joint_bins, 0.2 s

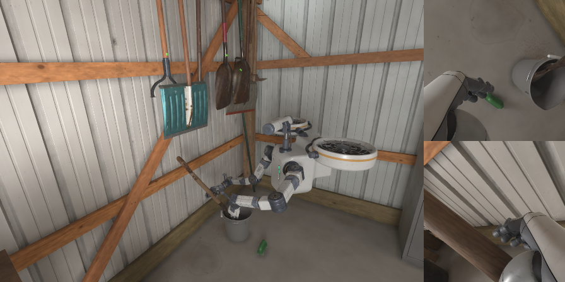R joints 20 7 54 55 63 -64 -14, 514 -318 531, 50 80 -32, 81 -57 -15, 89, tips 15 -5 125, 21 99 126, 4 99 125, -12 100 122, -27 99 105. L joints 78 46 -98 93 117 -58 70, 381 42 659, -59 -72 -36, -50 -1 86, 96, tips 15 12 123, 21 -106 124, 4 -106 125, -13 -107 122, -28 -104 102. Torso joints 333. Camera 675 1233 1533, -12 -94 -31, -99 14 -5

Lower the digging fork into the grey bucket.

123 133 131 138 130 119 135 237 128 128 128 128 128 128 128 128 128 128 128 128 128 128 128 128 128 128 128 128 128 128 255 128 128 128 128 128 128 128 128 128 128 128 128 128 128 128 128
